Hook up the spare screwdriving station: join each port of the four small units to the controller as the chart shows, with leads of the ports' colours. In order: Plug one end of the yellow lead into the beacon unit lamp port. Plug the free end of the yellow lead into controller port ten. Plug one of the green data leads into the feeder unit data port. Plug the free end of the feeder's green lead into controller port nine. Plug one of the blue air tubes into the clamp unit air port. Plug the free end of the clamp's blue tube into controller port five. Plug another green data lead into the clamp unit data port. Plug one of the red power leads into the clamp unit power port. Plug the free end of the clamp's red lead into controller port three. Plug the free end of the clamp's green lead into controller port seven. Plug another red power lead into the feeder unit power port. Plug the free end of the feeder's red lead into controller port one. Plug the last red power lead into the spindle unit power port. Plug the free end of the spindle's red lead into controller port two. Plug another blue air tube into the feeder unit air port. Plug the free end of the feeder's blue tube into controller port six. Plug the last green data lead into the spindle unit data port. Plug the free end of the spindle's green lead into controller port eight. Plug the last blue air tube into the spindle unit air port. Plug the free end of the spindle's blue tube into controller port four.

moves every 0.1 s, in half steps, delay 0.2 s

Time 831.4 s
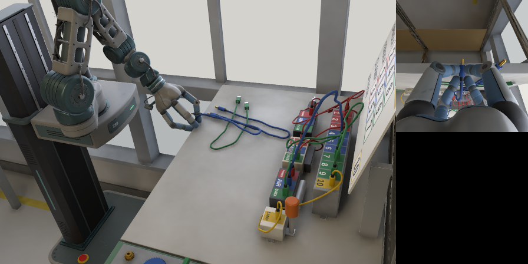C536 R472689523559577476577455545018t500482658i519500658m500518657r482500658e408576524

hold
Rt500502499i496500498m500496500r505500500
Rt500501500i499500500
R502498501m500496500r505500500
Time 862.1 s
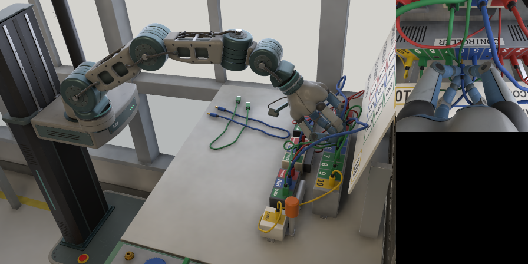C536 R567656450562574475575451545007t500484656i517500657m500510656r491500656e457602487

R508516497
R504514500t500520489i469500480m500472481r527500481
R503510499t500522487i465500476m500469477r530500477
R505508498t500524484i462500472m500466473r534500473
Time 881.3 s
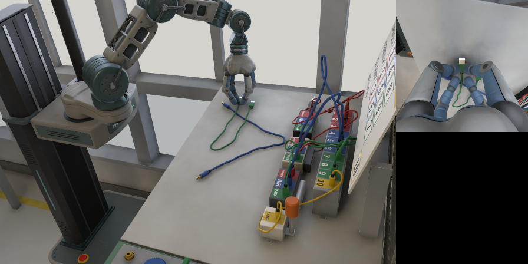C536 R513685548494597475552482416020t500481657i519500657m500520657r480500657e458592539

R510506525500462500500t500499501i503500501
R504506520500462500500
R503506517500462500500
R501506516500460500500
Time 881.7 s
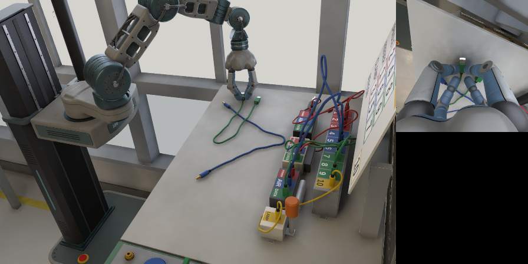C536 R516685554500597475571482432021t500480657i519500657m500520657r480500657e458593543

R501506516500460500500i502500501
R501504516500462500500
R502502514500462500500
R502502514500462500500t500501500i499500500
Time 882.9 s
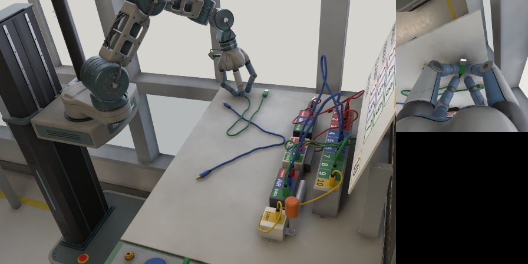C536 R515685561519597483598482508022t500478658i521500658m500520657r480500657e450587541

R479502503500462500500
R470502499500464500500
R460502496499466502500t500504498
R454502494499472502500
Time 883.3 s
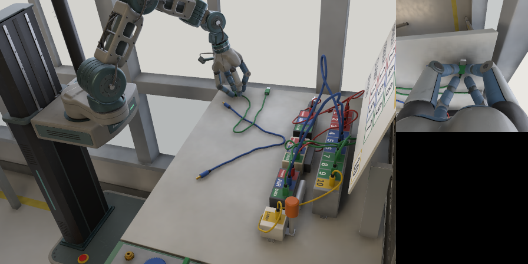C536 R511685562524596489592481535022t500479658i521500658m500520657r480500657e445584537

R459502494500480500500i496500498e470490479
R475502497500490500500e478496490
R490502498t500505498i496500498e495502497
hold
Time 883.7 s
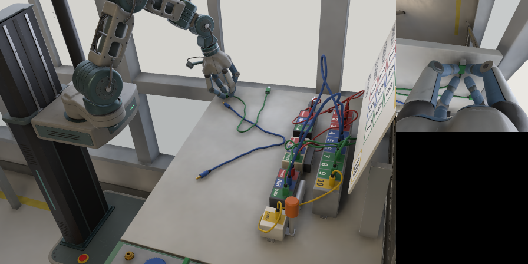C536 R502685561526596494584481551022t500479658i521500658m500520657r480500657e439580533

Ri495500498
R498502499
R484502497502506505500
R468502492502510510500t500505498
R457502488503514512500i494500498
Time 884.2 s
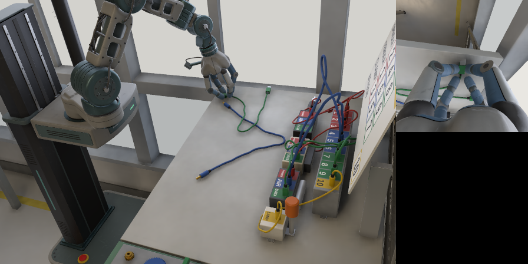C536 R502686561525597494584481551021t500479658i521500658m500520657r480500657e437580532

R451502490505516513500
R458502491504514511500t500505498
R471504495500510504500
R483506499497504496500t500505498
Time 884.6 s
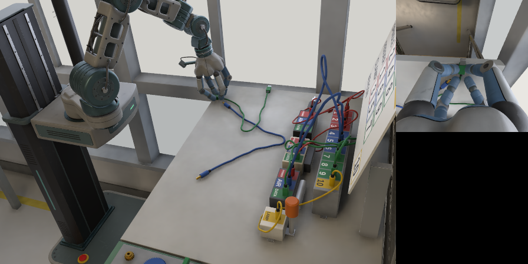C536 R493686560517598494590487543021t500480658i521500658m500520657r480500657e435579530

R488508503495500487500i493500497
R490508502491500478500i492500497
R492506503489500473500
R495506502488500470500
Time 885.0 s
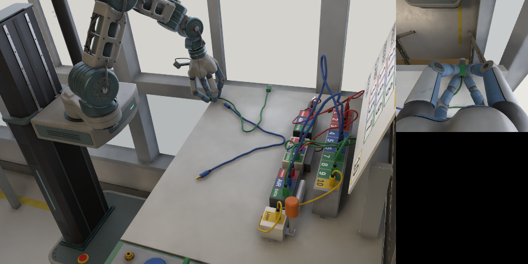C536 R488687559519598492591485539021t500480657i522500658m500520657r480500657e432578530

R495506502488500470500
R495506502488500470500i491500496
R496506503487500472500
R497506501491500478500
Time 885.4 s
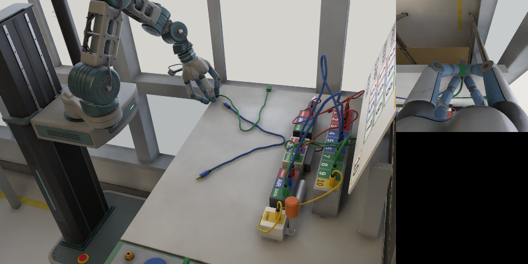C536 R487688559539591484586470541020t500480657i522500658m500520657r480500657e427578536

R500504500493500486500i491500496
R500502500497500492500i490500496
hold
R503502499t500504499
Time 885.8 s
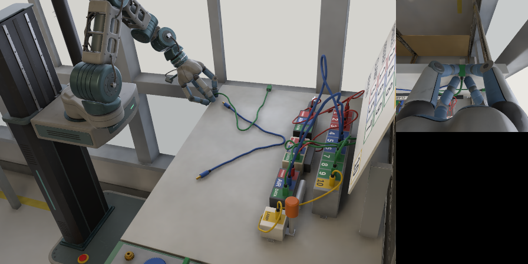C536 R487688560553582478580459543020t500480657i521500658m500520657r480500657e424580543

hold
Ri491500496r501500500
R501500498t500501499i497500499m500496500r505500500
R500498500i498500499
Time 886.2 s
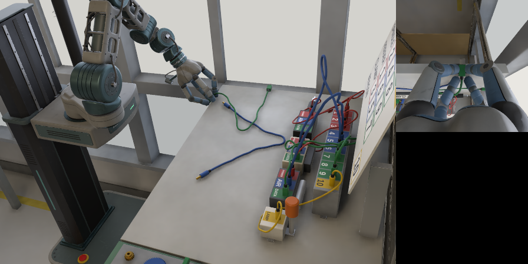C536 R487688560555581478580458544021t500480658i521500658m500520657r480500657e424580543

R500496500501502503500i499500499m500496500r505500500
R498494499t500501500i498500499m500496500r505500500
R495488496500500504500i498500499m500495500r500500499
R494478488502498505500t500507497i488500495m500490495r511500494
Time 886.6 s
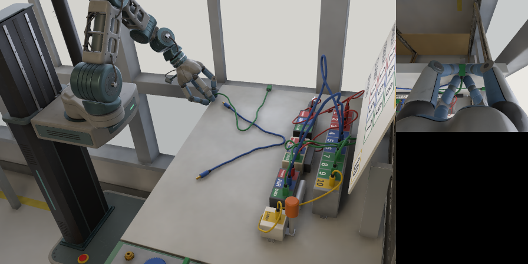C536 R487688560554581478580459543019t500479658i522500658m500517657r483500658e424580543

R495470482503500508500t500518491i472500485m500475485r526500484
R493468477503500508500t500527484i460500473m500464472r539500472
R497468468t500528483i460500471m500463470r539500470
R506470454498500499500
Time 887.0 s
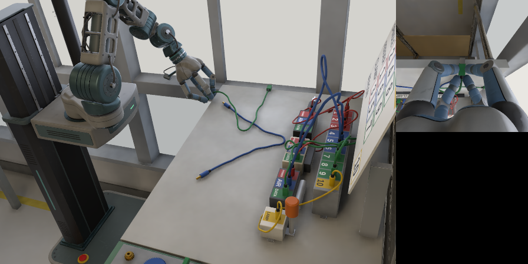C536 R486684557551584479582461543014t500480657i520500657m500514657r486500657e423577537

R511472443498500495500m500464471
R514474438497502492500
R511476443497502492500
R510480456496500494500
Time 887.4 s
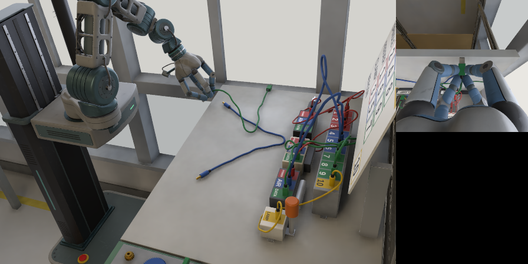C536 R487677549551584479582461543013t500481657i519500657m500512656r487500656e419573528

R506488474
R502496490
R501500498
hold
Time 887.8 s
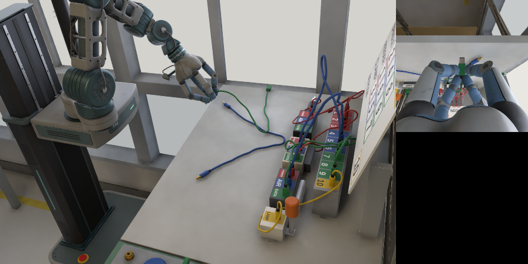C536 R489673539554581478580459543013t500481657i519500657m500512656r487500656e416571522

hold
hold
hold
hold
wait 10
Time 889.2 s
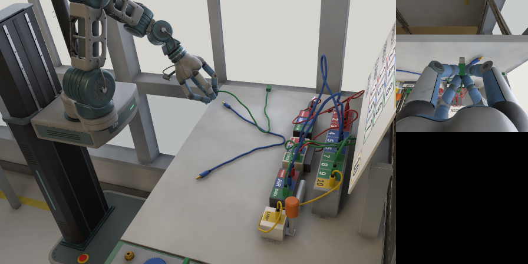C536 R489673539554581477580459543012t500481657i519500657m500512656r487500656e416571522

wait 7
R500498500
hold
hold
hold
hold
hold
R485504484
R467510467502500501500
R451512450503500504500
